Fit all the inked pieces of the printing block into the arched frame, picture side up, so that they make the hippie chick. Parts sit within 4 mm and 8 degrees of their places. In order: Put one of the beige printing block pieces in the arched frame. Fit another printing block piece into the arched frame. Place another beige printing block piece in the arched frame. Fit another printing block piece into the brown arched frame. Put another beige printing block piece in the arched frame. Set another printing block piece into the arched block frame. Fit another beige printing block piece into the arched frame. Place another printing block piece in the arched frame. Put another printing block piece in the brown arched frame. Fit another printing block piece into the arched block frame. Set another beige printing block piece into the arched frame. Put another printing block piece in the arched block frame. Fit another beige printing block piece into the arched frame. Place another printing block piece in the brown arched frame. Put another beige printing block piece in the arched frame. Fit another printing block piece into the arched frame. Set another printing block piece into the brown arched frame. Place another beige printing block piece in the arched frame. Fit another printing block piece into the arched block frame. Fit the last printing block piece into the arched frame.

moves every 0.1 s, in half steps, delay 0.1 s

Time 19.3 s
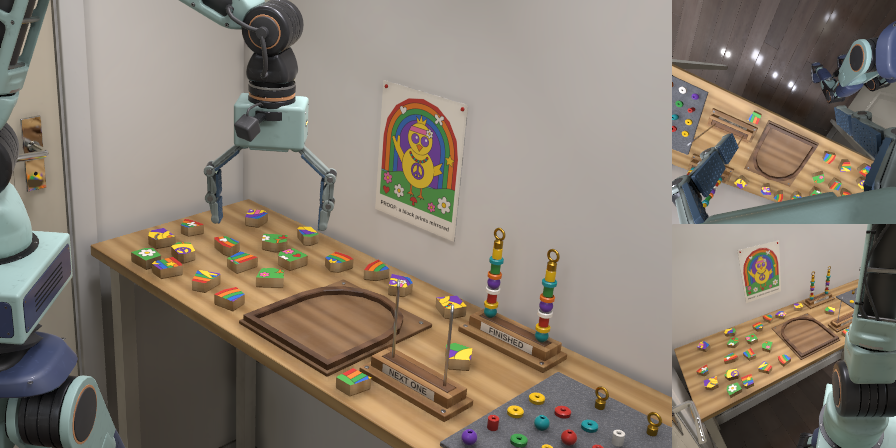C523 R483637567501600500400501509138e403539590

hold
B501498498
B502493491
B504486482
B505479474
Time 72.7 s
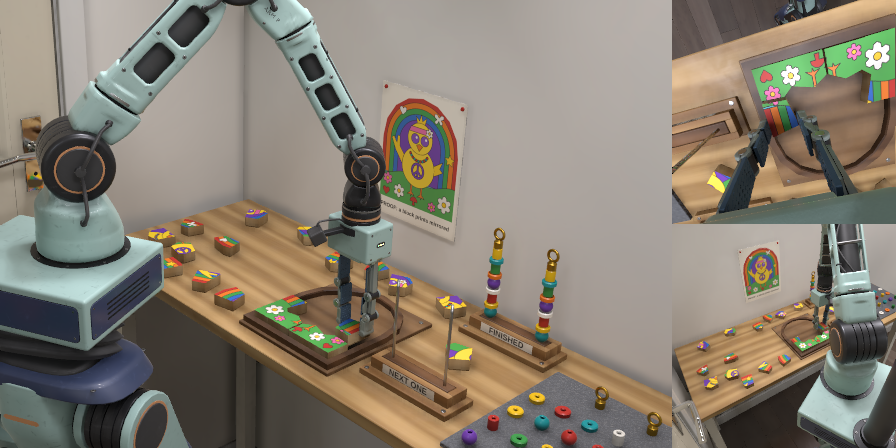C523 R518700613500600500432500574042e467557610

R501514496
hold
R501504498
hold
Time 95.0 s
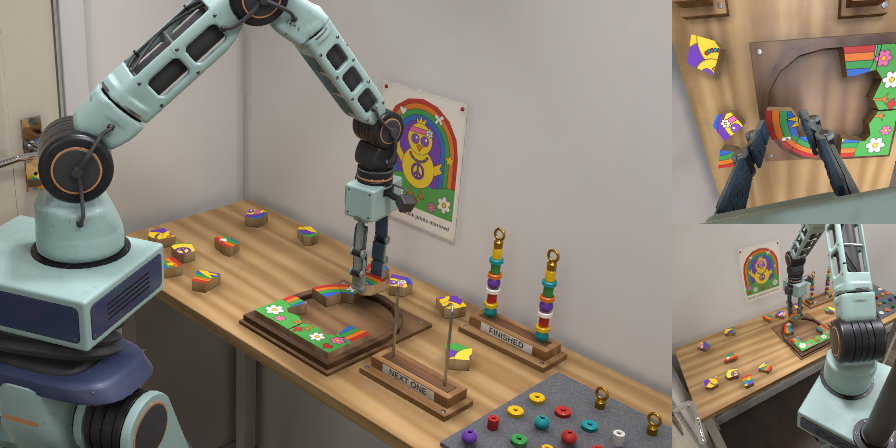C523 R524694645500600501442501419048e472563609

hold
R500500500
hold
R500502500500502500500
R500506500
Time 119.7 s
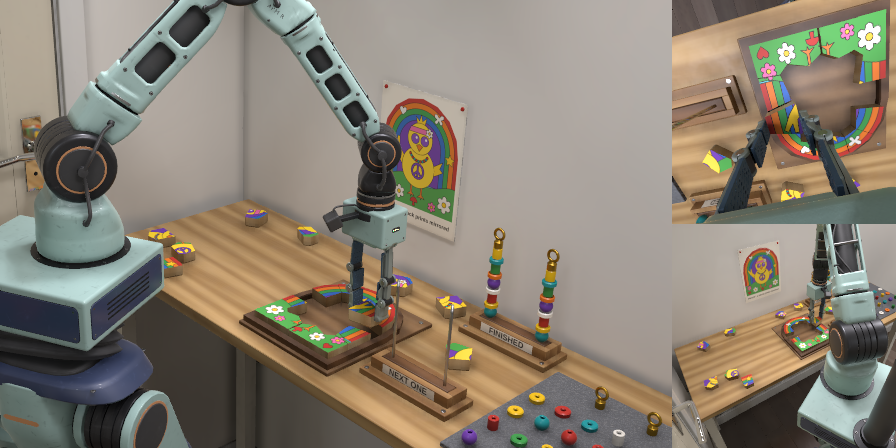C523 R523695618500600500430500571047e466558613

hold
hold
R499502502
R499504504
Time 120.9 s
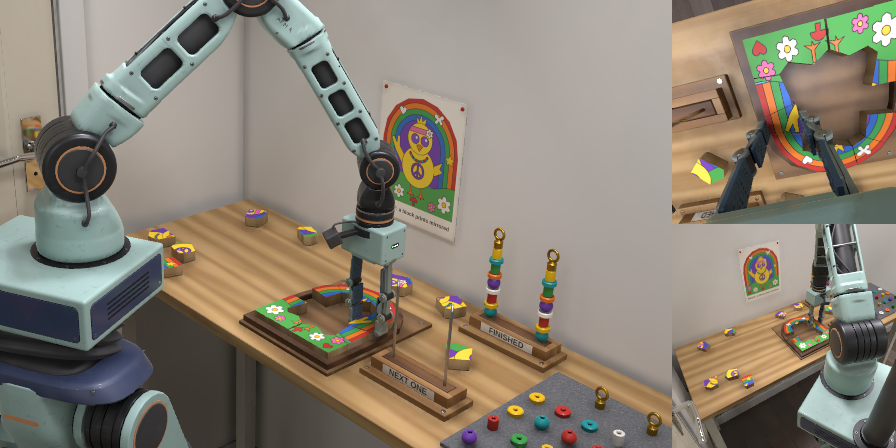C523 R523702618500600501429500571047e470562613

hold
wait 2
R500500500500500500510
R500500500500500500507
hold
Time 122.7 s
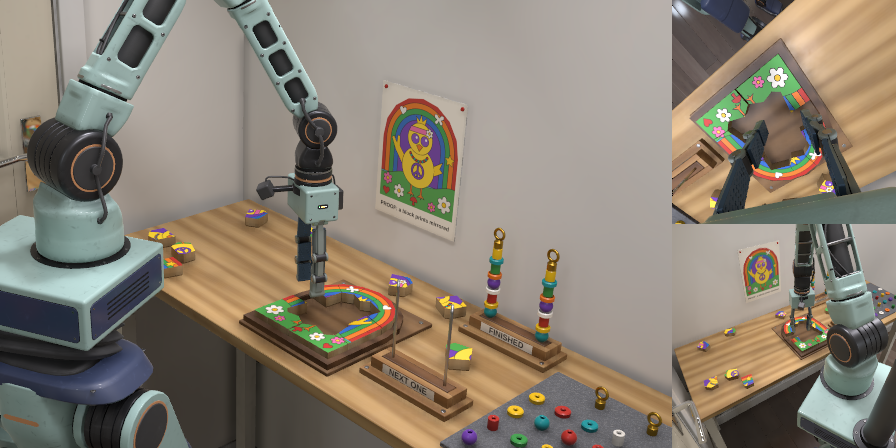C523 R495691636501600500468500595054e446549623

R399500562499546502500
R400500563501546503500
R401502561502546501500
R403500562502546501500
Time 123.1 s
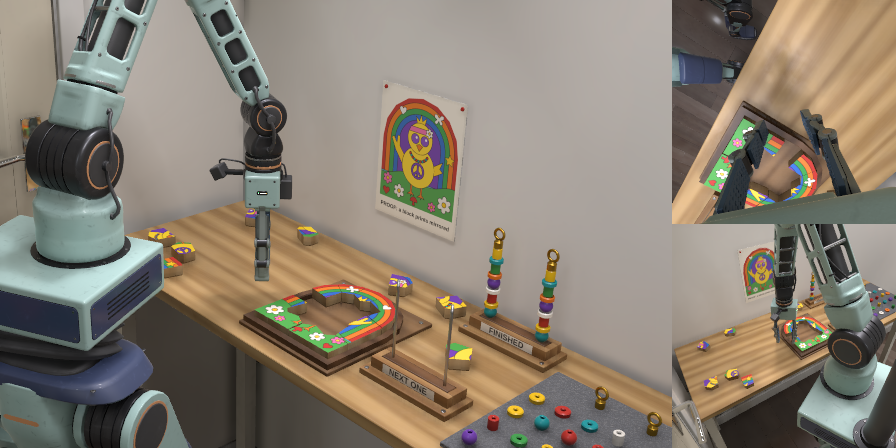C523 R471691651501600500506500600054e428546631

R400500563501546503500
R401500561501546503500
R402502559499546502500
R404502558499546502500
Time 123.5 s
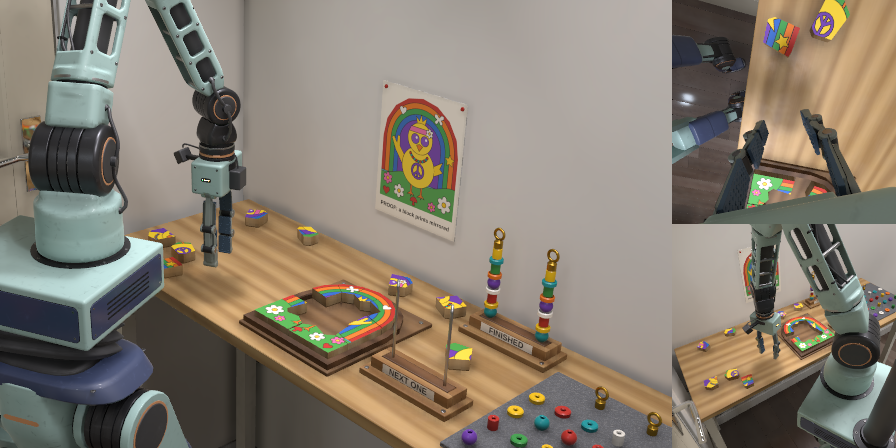C523 R452691662500600500536499593054e417546634

R416504553502546501500
R434506544502544501500
R448510532501538503500
R466512523501528503500
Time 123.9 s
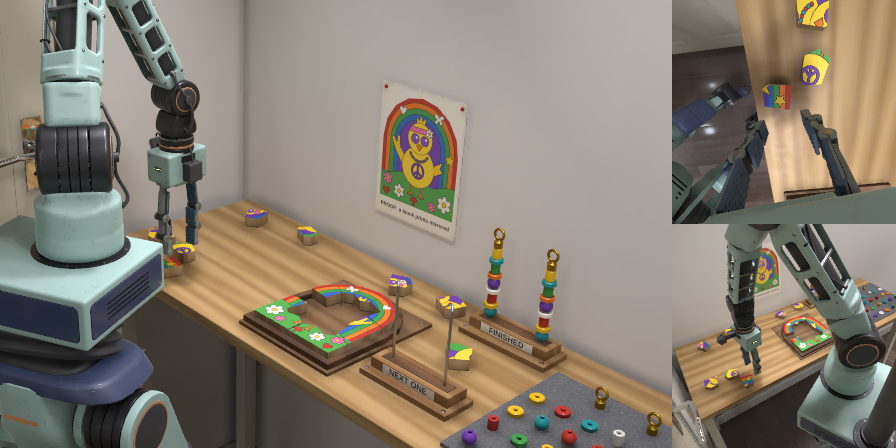C523 R433692674500600500565500576054e402548638

R481512513502518501500
R492508506500510500500
R497504501
hold
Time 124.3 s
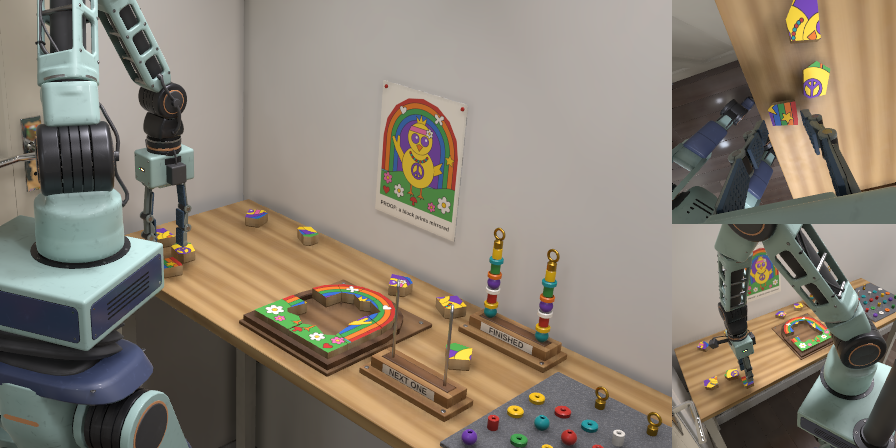C523 R427695677500600500577500564054e398550641

R501500498502500501500
R500500500
hold
R500508500
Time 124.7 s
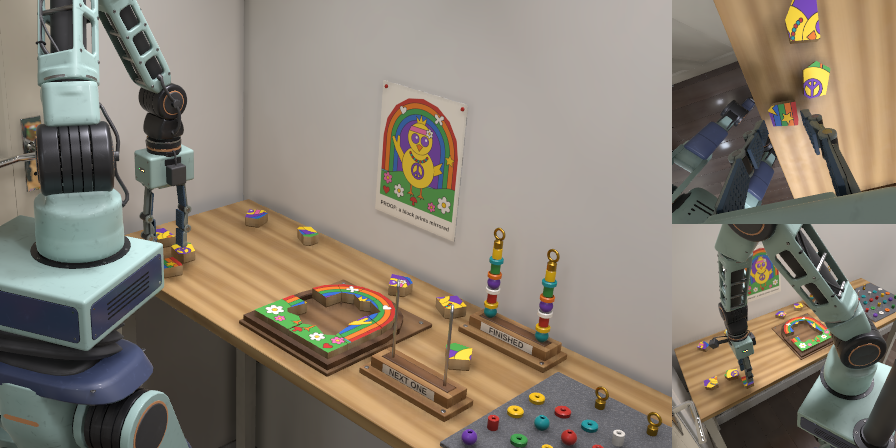C523 R428695677499600501577500564054e399550641

R500524500
R500536500
R500538500
R500530500
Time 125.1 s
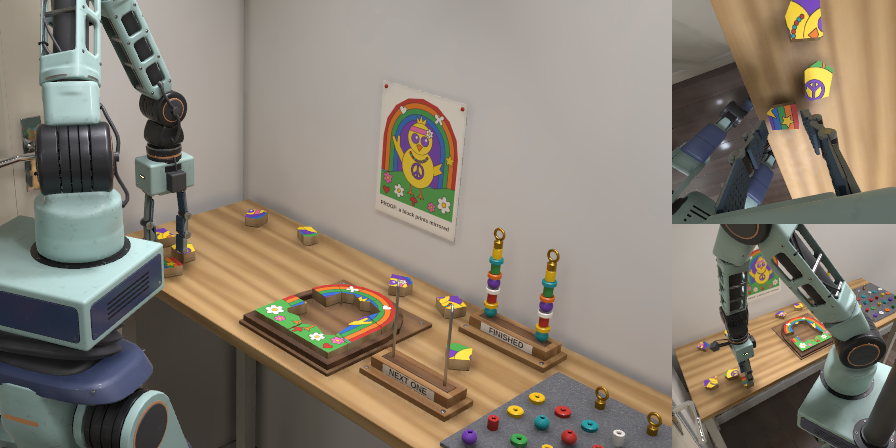C523 R428699677499600501577500564054e400553644

R500520500
R500510500
R500504500
hold
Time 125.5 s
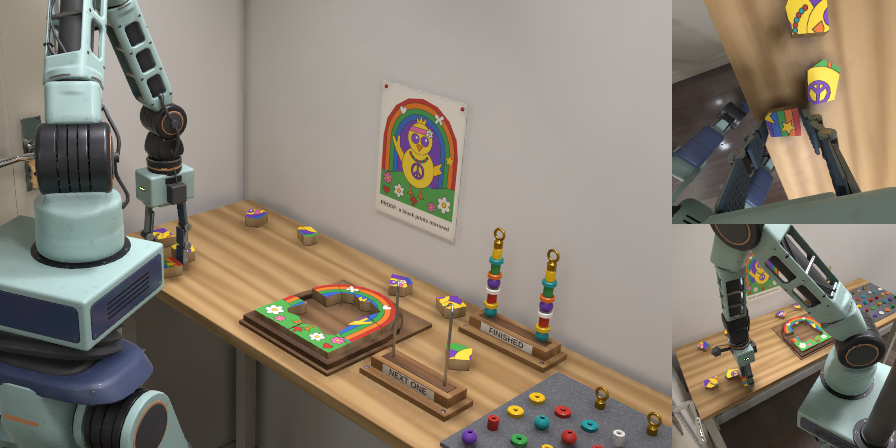C523 R428704677499600501577500564054e402555648

hold
R500500500500500500489
hold
hold
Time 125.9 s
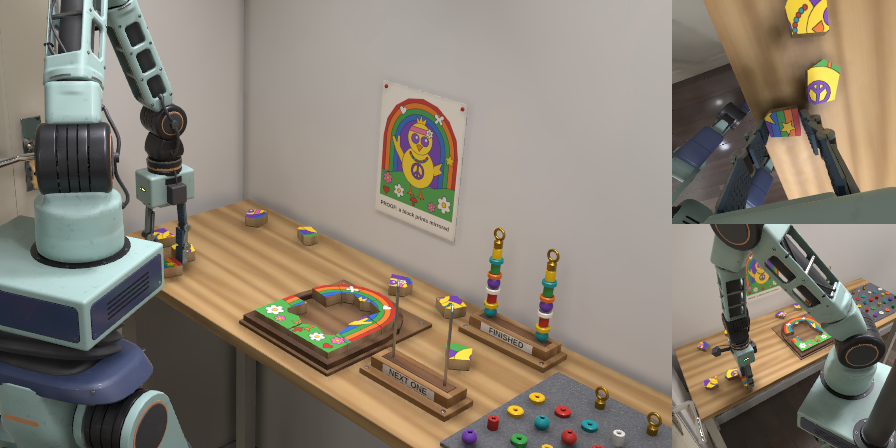C523 R428705677499600501577500564048e402555648

hold
R500490500
R500472500500500500494
R511454493500492500500
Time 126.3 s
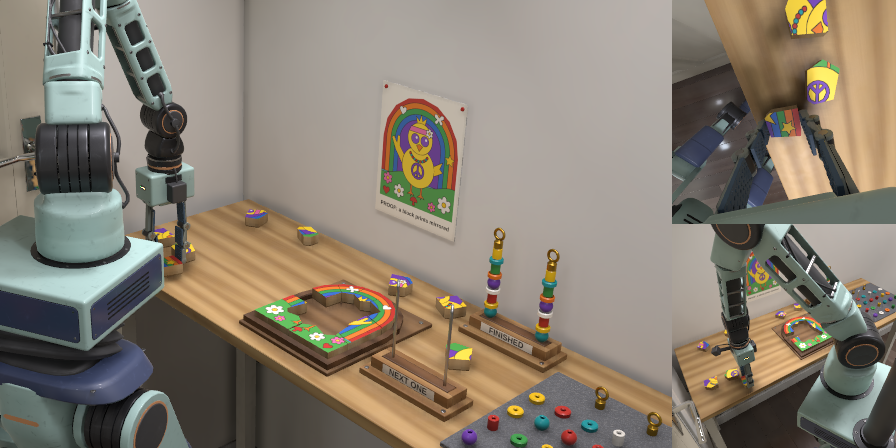C523 R428702677499600501577500564047e401554646

R528442484500476500500
R557446472500458500500
R589464459498444499500
R609480446498434499500
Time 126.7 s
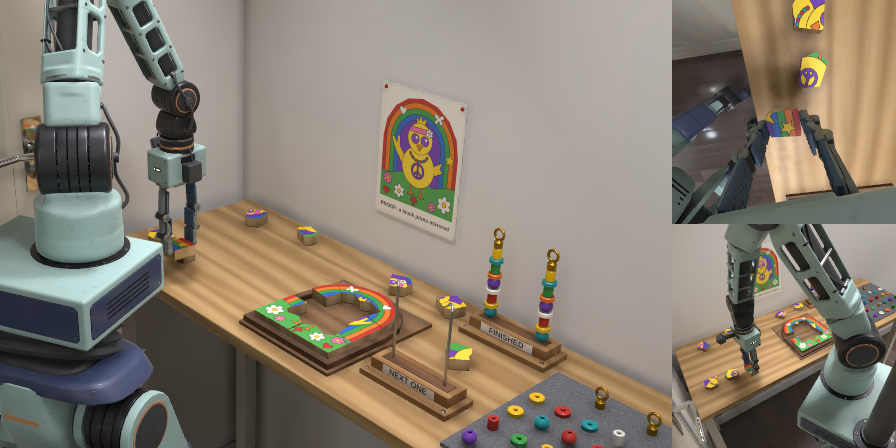C523 R440691671499600501555499584047e408547636

R614494444498432499500
R614498444500432500500
R614500446501432498500
R616500444501430498500
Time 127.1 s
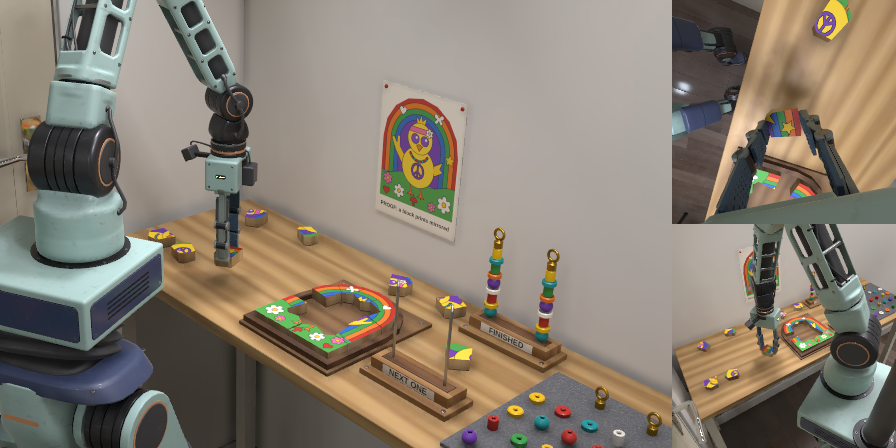C523 R465690659499600501507499600047e426546632

R614502444499432497500
R609502446499432497500
R594506454500432500500
R578510464501436498500
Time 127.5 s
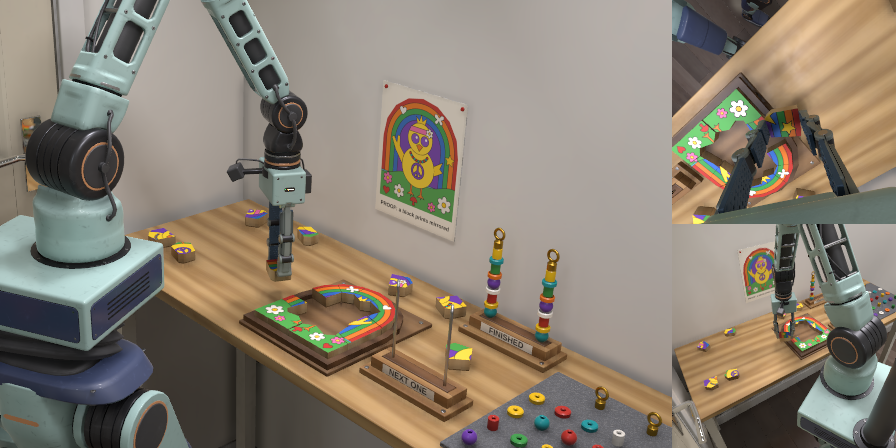C523 R486690649500600500462500593047e439548628

R559516473501444498500
R538516480501458498500
R520516490500470500500
R507512498500484500500
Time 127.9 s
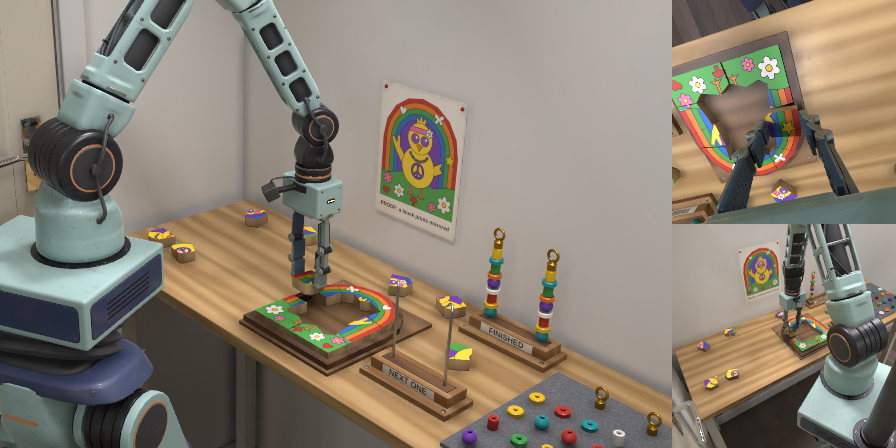C523 R498694644500600501431499572047e450552624

hold
hold
R500500500501500498500
hold
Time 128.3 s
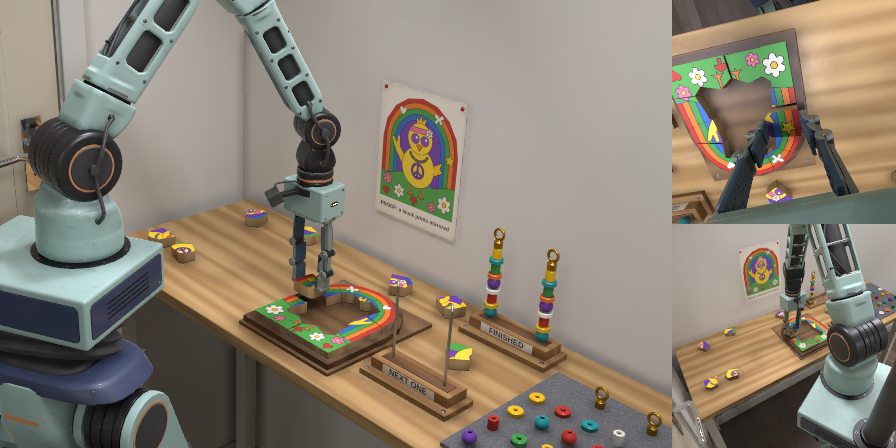C523 R498695644500600501427500569047e452553624

hold
R500504500
R500508500498498499500
R500514500
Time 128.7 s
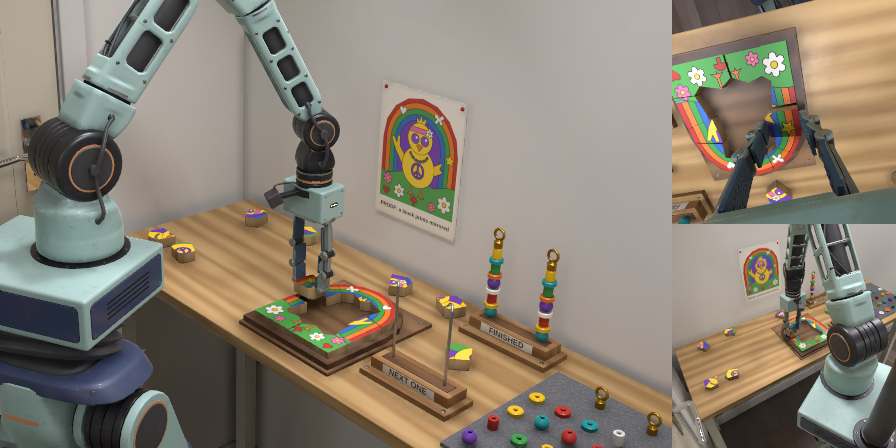C523 R498696643501600501427500569047e452553624

R500518500
R500524500
R500524500
R501518503
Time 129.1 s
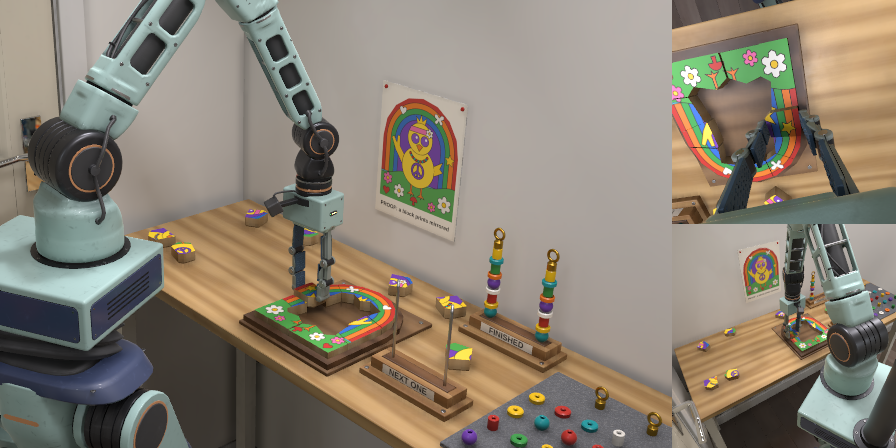C523 R498700643501600500427501568047e454555626

R501512504500502500500
R499508502
hold
hold
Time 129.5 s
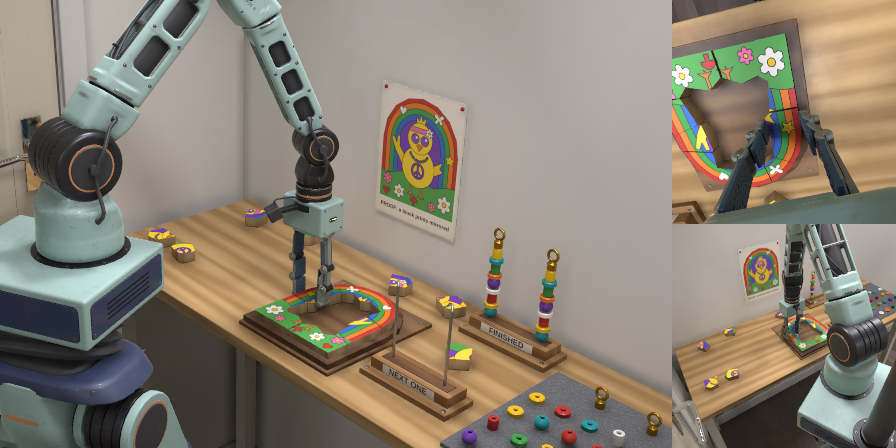C523 R498702644501600500427501569047e456557627

hold
R500500500500500500510
R500500500500500500507
hold
hold
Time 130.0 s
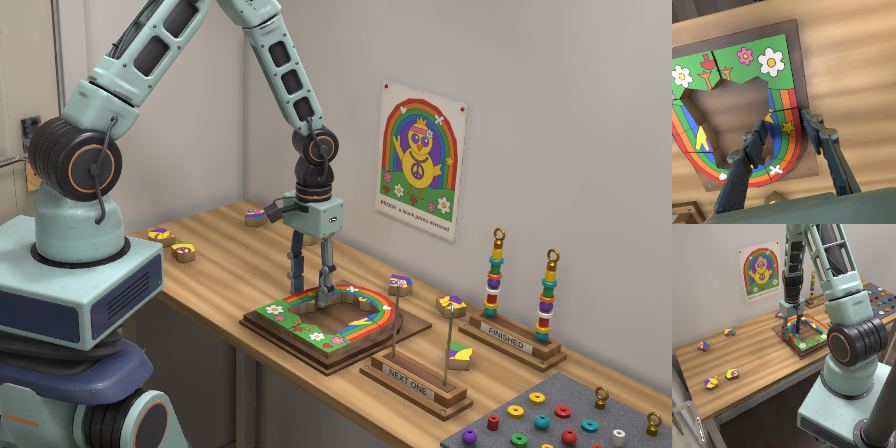C523 R498702644501600500427501569054e456557627

R500490500
R500472500501500503500
R513458500501502503500
R534458500500508500500e487488496
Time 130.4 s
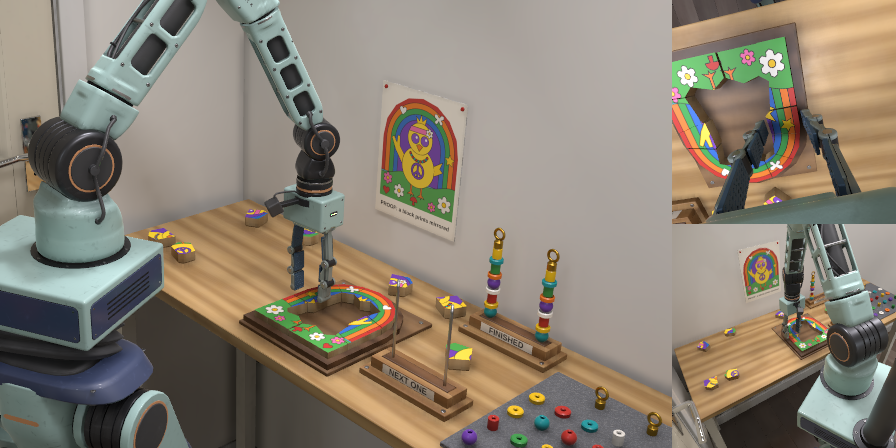C523 R498698644500600500427500569054e455555626

R556466501500514500500e503502503
R582478501500518500500
R597488499500522500500
R601496500500524500500
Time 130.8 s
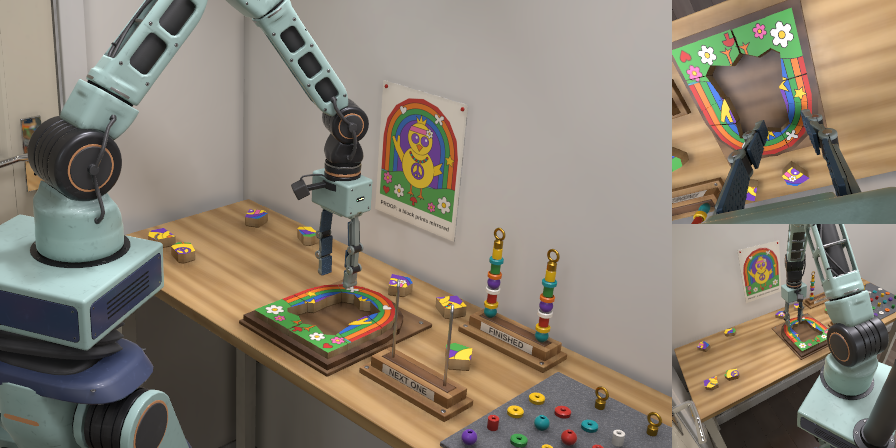C523 R513692644500600500436500576054e456555625

R600498502500524500500
R601500500501522498500
R598502502501522498500
R601502500501522498500
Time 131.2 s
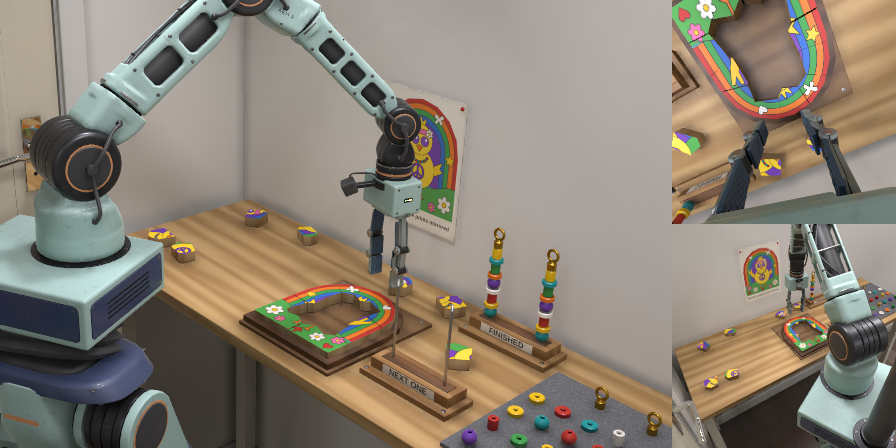C523 R537691645499600501452499588054e469569628

R596504501501522498500
R586504500501522498500
R569506501499522497500
R554510502501520498500
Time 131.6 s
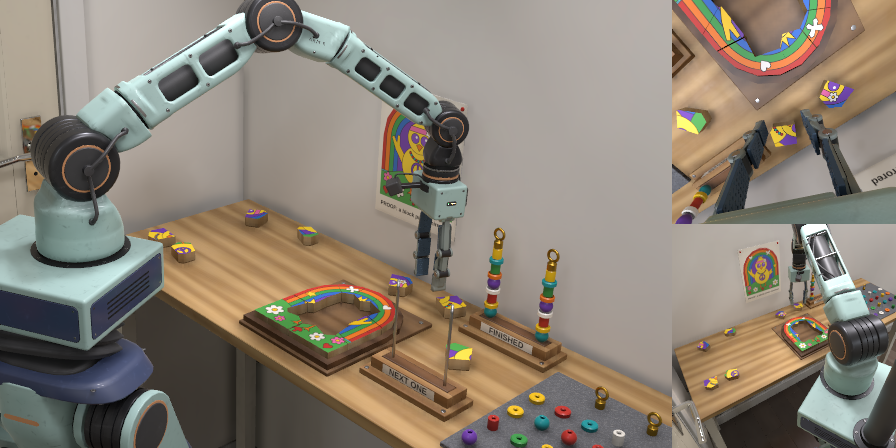C523 R554692645499600500465499594054e478579628

R535512503501514498500
R519512500501508498500
R508508501501504498500
R502502501501502498500
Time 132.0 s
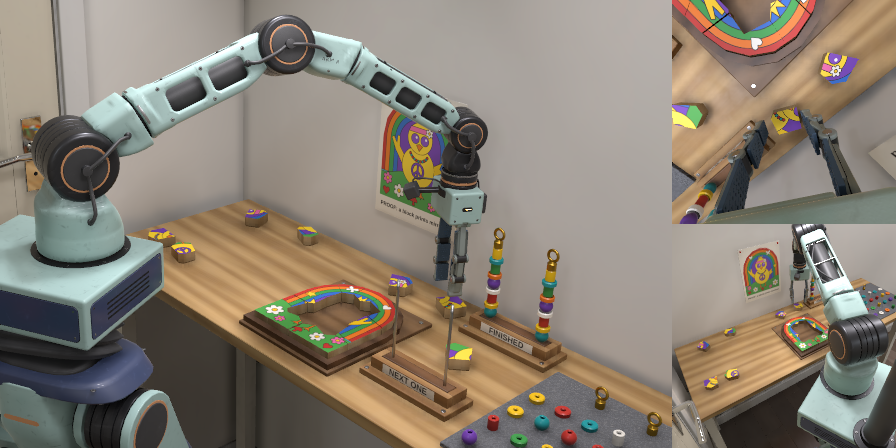C523 R561695645499600500474500597054e483588628

R500500500
hold
hold
R499516502
R501532503
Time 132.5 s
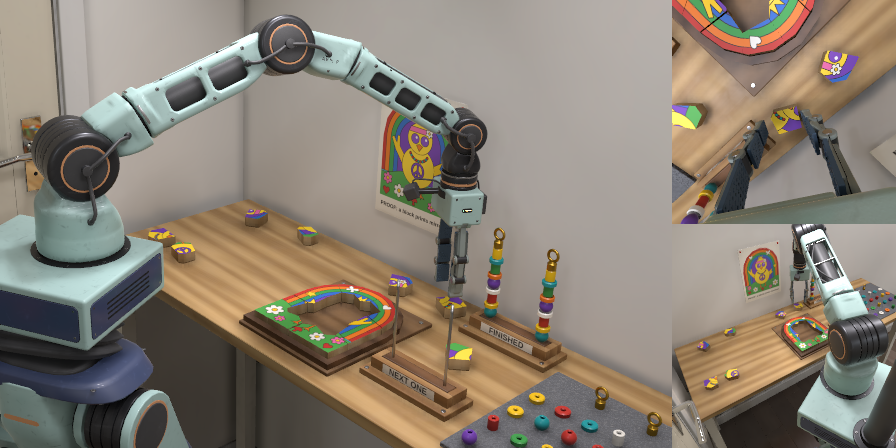C523 R561695645500600501475500597054e483589628

R501540503
R500536500
R500524500501500498500
R500516500
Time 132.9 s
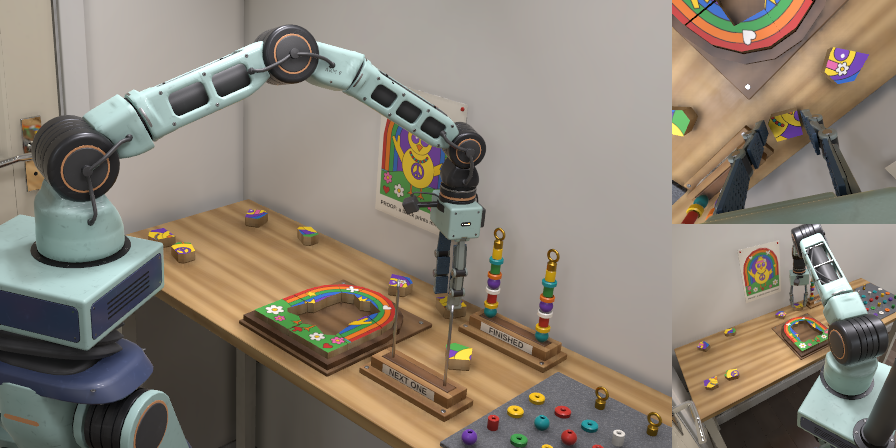C523 R561703645500600501475500597054e484593629

R500508500
hold
hold
hold
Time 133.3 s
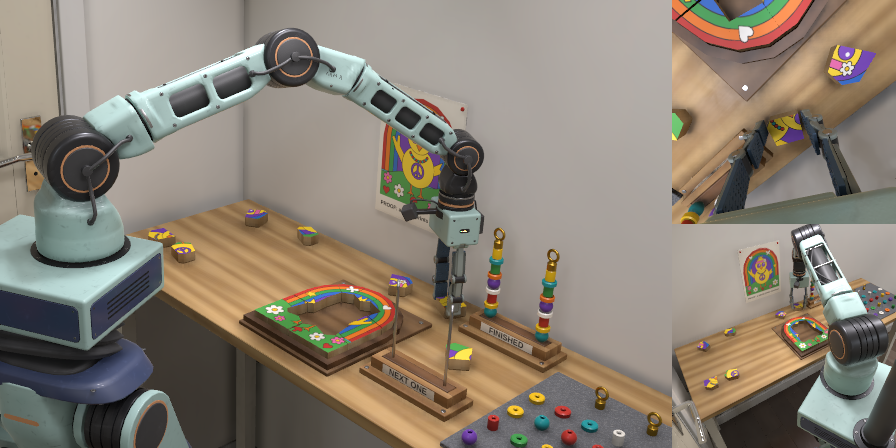C523 R561704645501600501475499597054e484593629

R500498500500500500489
hold
R500500500
hold
R500490500
